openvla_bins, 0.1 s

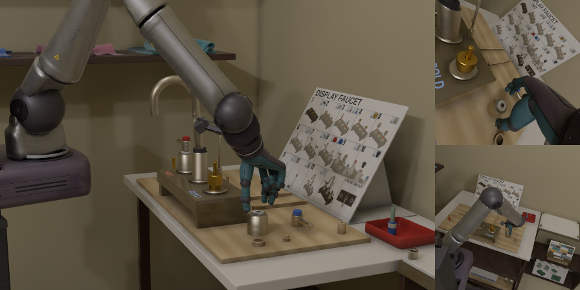R 86 122 1391, 0 98 20, 60 -16 78, 65, tips 15 7 125, 24 87 126, 6 86 125, -10 40 66, -21 40 59. Base. Camera 479, 0 -98 -20

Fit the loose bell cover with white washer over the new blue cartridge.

128 136 129 128 128 128 151 128 128 128 128 127 128 128 127 128 128 128 128 128 128 128 128 128 128
